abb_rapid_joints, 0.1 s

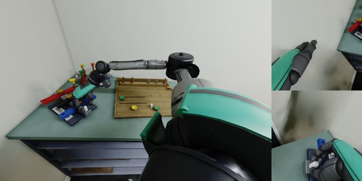R joints 118 71 -117 109 121 -49 -45, 471 -213 944, 1 4 -100, 37 93 4, 11, tips 15 34 124, 24 61 125, 6 61 125, -10 43 56, -22 42 51. L joints 120 51 -68 125 89 -105 71, 392 126 1191, 0 1 -100, -100 0 0, 29, tips 55 -104 74, 27 -143 97, 4 -154 102, -17 -142 101, -39 -121 88. Torso joints 237. Base. Head -55 31. Camera 110 -74 1305, 42 -70 -58, -81 -57 11
T_ROB_R: MoveAbsJ [118.2,71.3,-117.1,108.9,120.9,-49.4,-44.6], vmax, fine, tool0;
T_ROB_R: g_MoveTo 11.4;
T_ROB_R: Set_thumb [15.1,34.3,124.0];
T_ROB_R: Set_index [24.0,60.9,125.2];
T_ROB_R: Set_middle [6.0,60.5,124.7];
T_ROB_R: Set_ring [-10.4,42.6,56.1];
T_ROB_R: Set_little [-21.9,41.6,51.1];
T_ROB_L: MoveAbsJ [120.3,51.0,-67.6,124.6,88.6,-104.7,71.4], vmax, fine, tool0;
T_ROB_L: g_MoveTo 29.4;
T_ROB_L: Set_thumb [55.3,-104.0,74.0];
T_ROB_L: Set_index [26.9,-143.4,96.9];
T_ROB_L: Set_middle [4.3,-153.5,101.9];
T_ROB_L: Set_ring [-17.3,-142.3,101.0];
T_ROB_L: Set_little [-39.3,-120.8,88.0];
Set_torso [237.4];
Set_base [0.0,0.0,0.0];
Set_head [-55.0,31.5];

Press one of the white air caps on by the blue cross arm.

T_ROB_R: MoveAbsJ [118.2,71.3,-117.1,108.9,120.8,-49.4,-44.6], vmax, fine, tool0;
T_ROB_R: g_MoveTo 16.7;
T_ROB_R: Set_thumb [15.2,32.1,124.1];
T_ROB_R: Set_index [24.0,63.8,125.2];
T_ROB_R: Set_middle [6.0,63.5,124.7];
T_ROB_R: Set_ring [-10.6,42.9,55.8];
T_ROB_R: Set_little [-21.4,41.6,51.2];
T_ROB_L: g_MoveTo 29.5;
T_ROB_L: Set_thumb [55.4,-104.0,74.0];
T_ROB_L: Set_index [26.6,-142.7,97.5];
T_ROB_L: Set_middle [4.3,-152.7,102.7];
T_ROB_L: Set_ring [-18.0,-144.2,98.1];
T_ROB_L: Set_little [-39.7,-122.9,84.9];
